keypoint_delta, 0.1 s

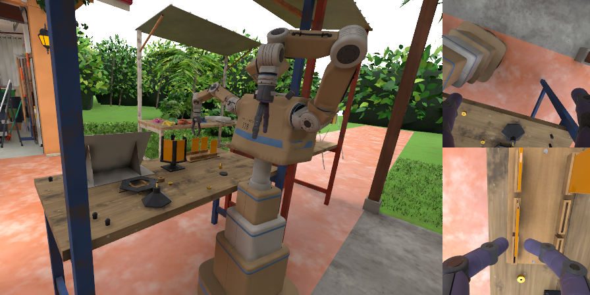R -183 329 1730, 0 100 0, 72 0 -69, 17, tips 0 -17 146, 0 17 146. L 140 105 688, 0 100 0, -40 0 -92, 126, tips 0 75 146, 0 -74 147. Base. Camera 515, 2 24 97, 100 -9 0

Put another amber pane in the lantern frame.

R501519500496499503502500496t500499500i500499500 L500500500t500500500 B500500500
